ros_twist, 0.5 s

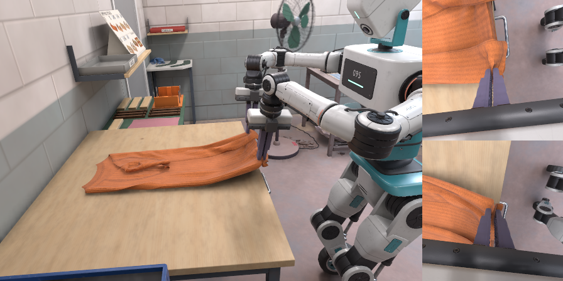R 484 -115 222, 9 17 -98, -100 1 -9, 8. L 483 96 221, 10 -17 -98, -99 -2 -10, 4. Base. Camera 676 943 694, -3 -90 -43, -100 6 -5

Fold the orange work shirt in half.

right_twist: {linear: {x: -0.074, y: 0.000, z: 0.078}, angular: {x: 0.01, y: -0.08, z: -0.02}}
right_gripper: {position: 0.008}
left_twist: {linear: {x: -0.075, y: 0.001, z: 0.078}, angular: {x: 0.01, y: -0.08, z: 0.00}}
left_gripper: {position: 0.001}
cmd_vel: {linear: {x: 0.000, y: 0.000}, angular: {z: 0.000}}
